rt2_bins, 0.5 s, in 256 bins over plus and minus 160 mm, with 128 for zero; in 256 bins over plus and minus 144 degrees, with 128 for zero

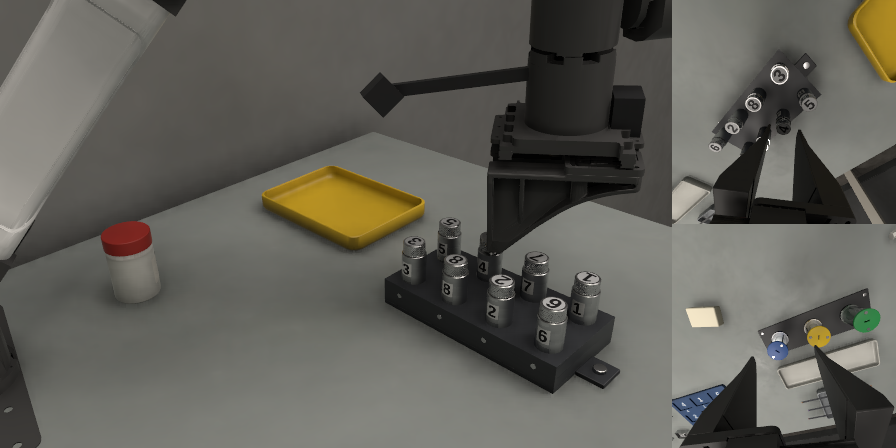R 399 -299 127, -6 -4 -100, -1 100 -4, 75. L 449 160 69, 4 0 -100, 73 68 2, 34. Camera 104 -183 328, 44 77 -47, 85 -52 -4

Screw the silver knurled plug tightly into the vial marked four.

0 128 128 128 128 128 128 0 127 129 124 129 129 185 140
